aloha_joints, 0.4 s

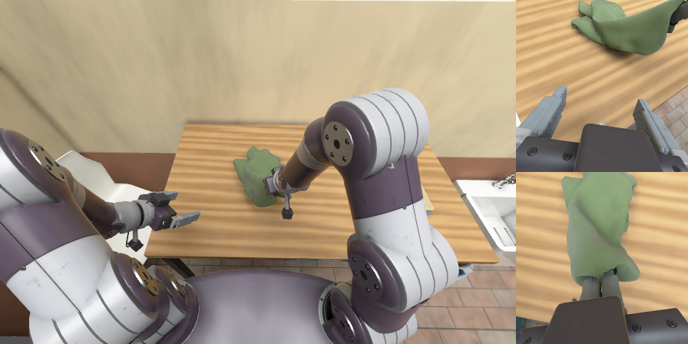R joints -22 16 19 126 15 -11 -11, 428 -48 988, 47 14 -87, 30 -95 1, 7. L joints 42 -9 45 129 83 45 -159, 333 225 1019, 55 -45 -70, -64 -77 -1, 94. Torso joints 741. Base. Camera 15 2 1608, 60 1 -80, 1 -100 0
[0.738, -0.151, 0.781, 2.243, 1.447, 0.788, -2.772, 1.00, -0.392, 0.271, 0.336, 2.199, 0.267, -0.185, -0.194, 0.07, 0.741, 0.000, 0.000, 0.000]

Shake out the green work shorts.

[0.738, -0.152, 0.781, 2.243, 1.447, 0.788, -2.772, 1.00, -0.449, 0.323, 0.444, 2.235, 0.213, -0.187, -0.099, 0.06, 0.741, 0.000, 0.000, 0.000]
